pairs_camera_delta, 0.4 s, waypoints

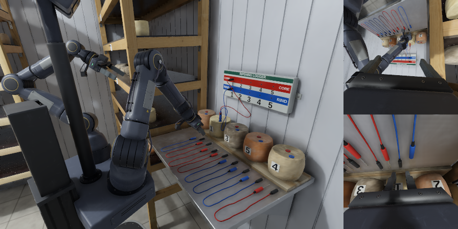R 175 104 1019, 56 65 52, -43 -30 85, 26. L -263 -192 848, 84 52 14, 6 -36 93, 110. Base. Camera 1404, -5 -93 -36

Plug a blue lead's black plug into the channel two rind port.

R: position x=+2 y=+37 z=+14 rotation rx=+0.3 ry=+0.1 rz=-0.4 | L: position x=+0 y=+0 z=+0 | base forward=+0 left=+0 turn_left=+0.0
